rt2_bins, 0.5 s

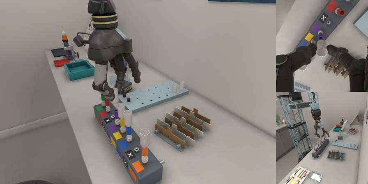R 530 -158 189, 3 2 -100, 78 63 3, 15, tips 0 -21 175, 30 102 174, 0 18 178, -30 95 176. Base. Camera 405 -584 434, 37 78 -50, 90 -44 -2

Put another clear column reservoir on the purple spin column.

0 128 128 118 128 128 128 254 128 128 128 128 128 128 128 127 127 128 128 128 128 128 128
